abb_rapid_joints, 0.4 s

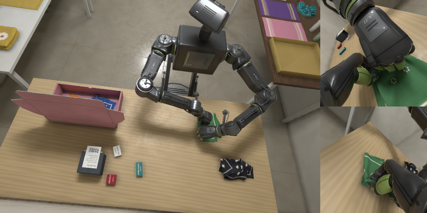R joints 89 18 -99 100 93 -45 -10, 398 86 35, 1 -1 -100, 1 100 -1, 0, tips 15 32 124, 21 48 125, 4 47 126, -13 47 122, -28 49 110. L joints 82 37 -87 87 110 -61 -48, 491 84 35, -1 1 -100, 1 100 1, 0, tips 17 -39 124, 21 -54 125, 5 -50 127, -13 -47 121, -28 -49 109. Torso joints 327. Base. Camera 835 -256 1082, -43 5 -90, -8 99 10
T_ROB_R: MoveAbsJ [89.2,18.5,-98.7,100.3,92.7,-45.3,-10.2], vmax, fine, tool0;
T_ROB_R: g_MoveTo 0.0;
T_ROB_R: Set_thumb [15.0,32.1,123.7];
T_ROB_R: Set_index [20.6,47.6,124.7];
T_ROB_R: Set_middle [3.5,46.7,125.6];
T_ROB_R: Set_ring [-12.6,46.8,122.0];
T_ROB_R: Set_little [-28.0,49.3,109.5];
T_ROB_L: MoveAbsJ [81.6,37.2,-87.0,87.0,109.8,-61.4,-47.8], vmax, fine, tool0;
T_ROB_L: g_MoveTo 0.0;
T_ROB_L: Set_thumb [17.0,-39.0,123.8];
T_ROB_L: Set_index [21.4,-54.2,125.4];
T_ROB_L: Set_middle [5.5,-49.9,127.0];
T_ROB_L: Set_ring [-12.9,-47.4,121.3];
T_ROB_L: Set_little [-27.5,-48.8,109.3];
Set_torso [327.2];
Set_base [0.0,0.0,0.0];

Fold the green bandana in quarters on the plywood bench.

T_ROB_R: MoveAbsJ [88.3,20.9,-99.3,101.6,92.3,-44.8,-11.5], vmax, fine, tool0;
T_ROB_R: Set_thumb [18.1,59.1,112.7];
T_ROB_R: Set_index [19.2,32.5,117.8];
T_ROB_R: Set_middle [4.9,38.6,120.9];
T_ROB_R: Set_ring [-12.6,46.6,121.9];
T_ROB_R: Set_little [-28.0,49.2,109.5];
T_ROB_L: MoveAbsJ [81.0,35.2,-87.6,86.7,108.5,-59.7,-46.5], vmax, fine, tool0;
T_ROB_L: Set_thumb [18.3,-64.6,112.4];
T_ROB_L: Set_index [19.9,-39.4,119.2];
T_ROB_L: Set_middle [5.0,-38.6,121.0];
T_ROB_L: Set_ring [-12.9,-47.6,121.3];
T_ROB_L: Set_little [-27.1,-49.6,109.3];
Set_torso [328.7];
Set_base [0.0,-0.2,0.0];
